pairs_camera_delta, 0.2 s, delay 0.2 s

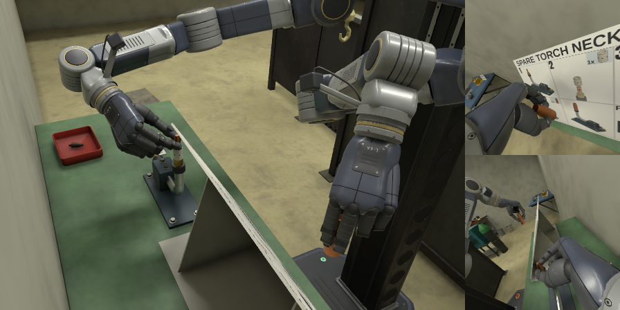R -109 -27 766, 83 40 39, 10 58 -81, 2, tips 15 35 124, 15 60 126, 6 44 74, -10 40 66, -21 39 59. L 144 106 553, -4 82 58, 40 -52 76, 17, tips 16 -30 124, 24 -62 126, 6 -61 126, -10 -43 56, -22 -42 51. Base. Camera 607, 4 -82 -58

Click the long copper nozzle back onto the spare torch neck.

R: position x=+0 y=-1 z=+1 rotation rx=-0.4 ry=+8.3 rz=+6.0 grip=-2 thumb thumb_x=+3 thumb_y=+26 thumb_z=-12 index index_x=+6 index_y=-28 index_z=-13 middle middle_x=+0 middle_y=+0 middle_z=-3 ring ring_x=+0 ring_y=+1 ring_z=-2 little little_x=+0 little_y=+0 little_z=-3 | L: position x=+0 y=+0 z=+0 grip=-15 thumb thumb_x=+2 thumb_y=-16 thumb_z=-5 index index_x=-2 index_y=+10 index_z=-3 middle middle_x=-1 middle_y=+7 middle_z=-3 ring ring_x=+0 ring_y=+0 ring_z=+0 little little_x=+0 little_y=+0 little_z=+0 | base forward=+0 left=+0 turn_left=+0.0
